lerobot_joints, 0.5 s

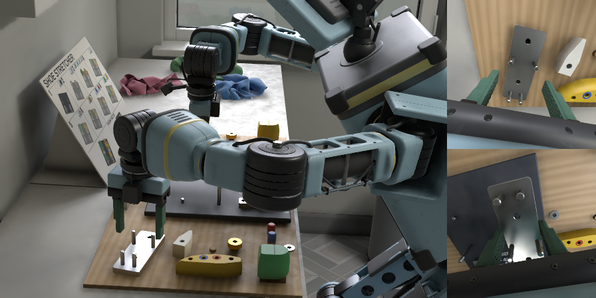R joints 132 25 -92 102 99 -90 76, 486 -72 107, 0 0 -100, 1 -100 0, 56. L joints 130 46 -98 89 -85 88 -60, 577 286 72, 0 0 -100, -97 22 0, 72. Torso joints 326. Base. Camera 379 1466 757, 3 -92 -39, -100 -5 3
{"right_j1.pos": 132.4, "right_j2.pos": 25.0, "right_j3.pos": -92.4, "right_j4.pos": 101.9, "right_j5.pos": 99.4, "right_j6.pos": -89.7, "right_j7.pos": 76.4, "right_grip.pos": 51, "left_j1.pos": 130.3, "left_j2.pos": 45.8, "left_j3.pos": -98.0, "left_j4.pos": 88.7, "left_j5.pos": -84.6, "left_j6.pos": 87.8, "left_j7.pos": -60.5, "left_grip.pos": 65, "t1.pos": 326.0, "forward.pos": 0.0, "left.pos": 0.0, "turn_left.pos": 0.0}

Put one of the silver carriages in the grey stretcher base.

{"right_j1.pos": 131.6, "right_j2.pos": 25.0, "right_j3.pos": -93.1, "right_j4.pos": 102.0, "right_j5.pos": 98.4, "right_j6.pos": -89.3, "right_j7.pos": 76.5, "right_grip.pos": 42, "left_j1.pos": 128.6, "left_j2.pos": 45.6, "left_j3.pos": -98.4, "left_j4.pos": 88.5, "left_j5.pos": -85.7, "left_j6.pos": 86.2, "left_j7.pos": -60.4, "left_grip.pos": 65, "t1.pos": 326.1, "forward.pos": 0.0, "left.pos": 0.0, "turn_left.pos": 0.0}
